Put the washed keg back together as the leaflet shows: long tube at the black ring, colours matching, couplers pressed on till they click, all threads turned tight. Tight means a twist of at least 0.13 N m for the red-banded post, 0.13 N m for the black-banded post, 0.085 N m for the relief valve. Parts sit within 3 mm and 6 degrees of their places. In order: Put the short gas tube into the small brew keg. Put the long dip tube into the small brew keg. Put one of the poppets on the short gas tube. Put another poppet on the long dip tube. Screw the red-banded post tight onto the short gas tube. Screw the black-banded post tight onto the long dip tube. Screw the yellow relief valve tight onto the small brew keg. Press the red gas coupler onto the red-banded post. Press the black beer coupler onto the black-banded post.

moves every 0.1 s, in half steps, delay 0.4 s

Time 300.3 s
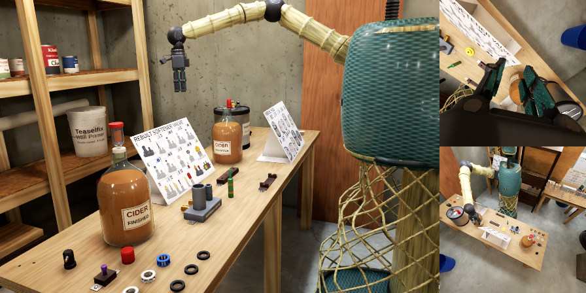C516 R451536637500600500493500600038e566452674

R503498497 B500500583
B500500583
R501498498 B499500582
B499500582
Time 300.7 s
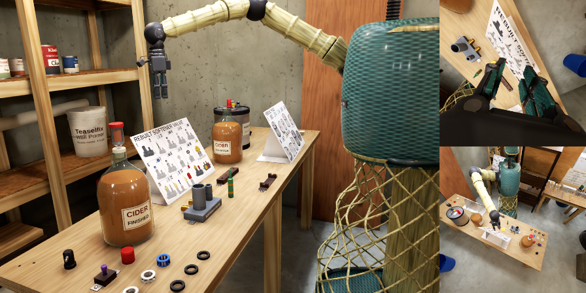C516 R440536589500600500472500596038e542452646

B500500580
B500500578
B500500576
B500500573
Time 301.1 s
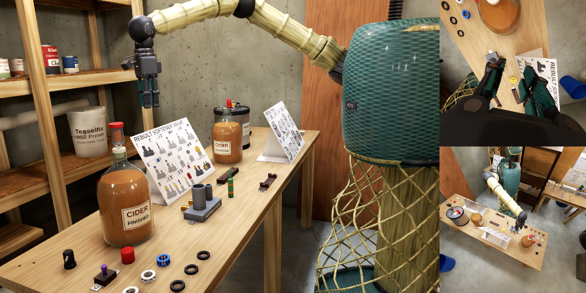C516 R442536523500600500446500584037e526452611

R502498501 B500500570
B500500566
B500500562
R501500503 B500500557
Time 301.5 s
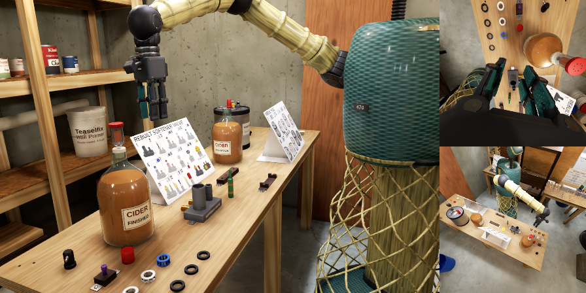C516 R456536476500600500429500570038e519452575

B500500552
R499498502 B500500547
B500500542
R499500502 B500500536
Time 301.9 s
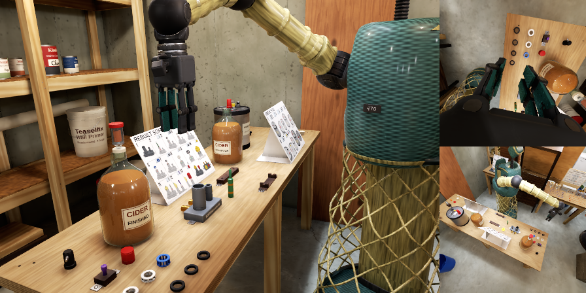C516 R481536430500600500415500552038e519452544

B500500530
R499498502 B500500524
R499498502 B500500517
R498498504 B500500511
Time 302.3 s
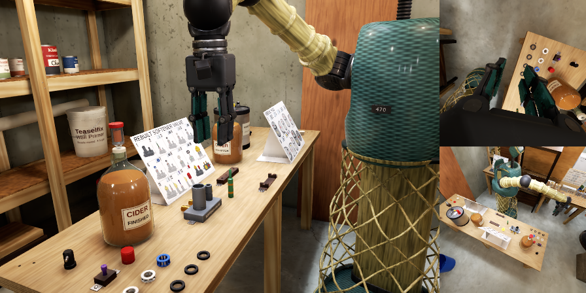C516 R502536406500600500408500540038e524452523

hold
B504500501
R500500500 B511500499
B518500499
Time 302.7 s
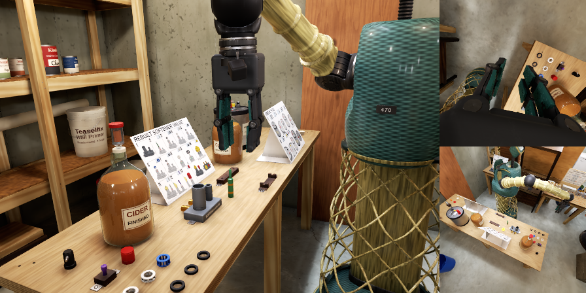C516 R512536395500600500406500534038e527452512

B526500499
B534500499
B540500499
B546500500
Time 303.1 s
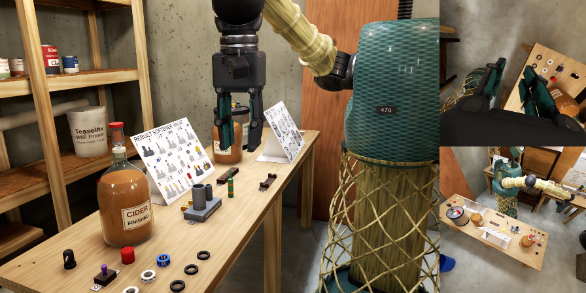C516 R511536392500600500406500533037e526452509

B551500500
B555500500
B558500500
B559500500
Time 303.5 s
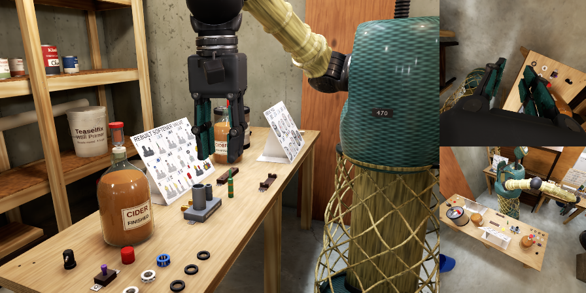C516 R502536379500600500406500533038e518452498

B559500500
B558500500
B557500500
B554500500
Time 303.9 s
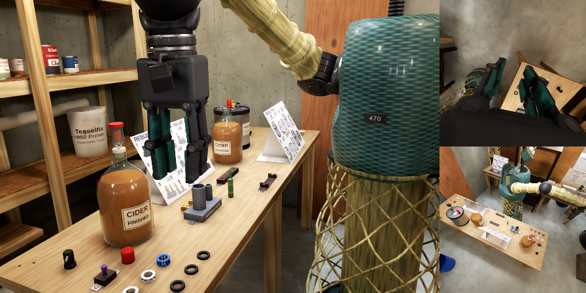C516 R489536362500600500406500533038e504452478

B549500500
B543500500
B537500500
B531500500
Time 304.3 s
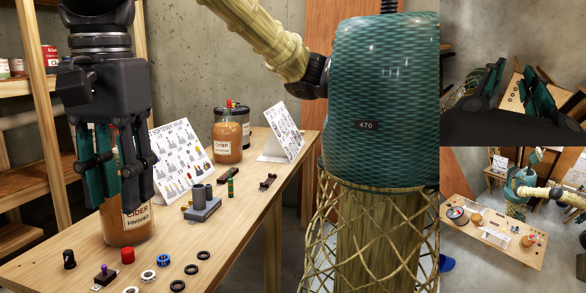C516 R472536338500600500406500533038e489452457

B523500500
B515500500
B507500500
hold
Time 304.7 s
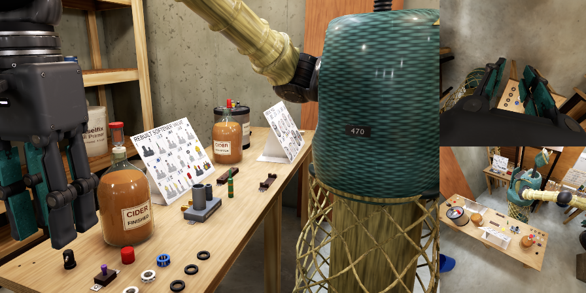C516 R461536324500600500406500533038e477452441

hold
hold
hold
hold
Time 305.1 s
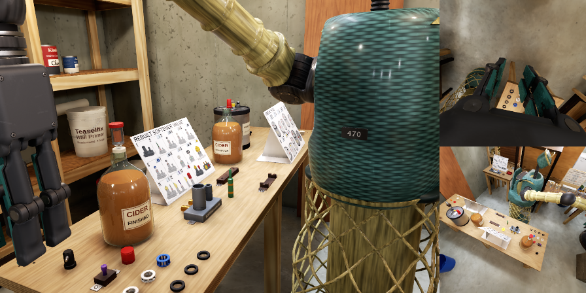C516 R458536319500600500406500533038e473452436

hold
R498504510500506500512
R490512522500512500500
R481520537500518500500
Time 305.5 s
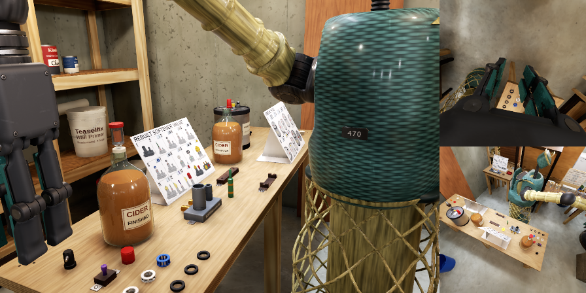C516 R458536319500600500406500533037e473452436

R475526550500526500500
R473532560500532500500
R471534566500536500500e477486547
R468536567500536500500e477490547
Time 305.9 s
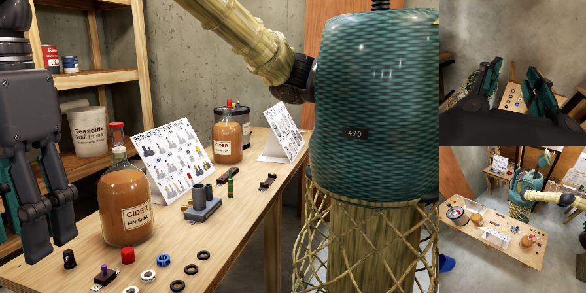C516 R457538323500600500408500539049e472451437

R466536566500536500500e482488545
R468536567500536500500e486488542
R470534568502536501500e486488540
R470534568502536501500
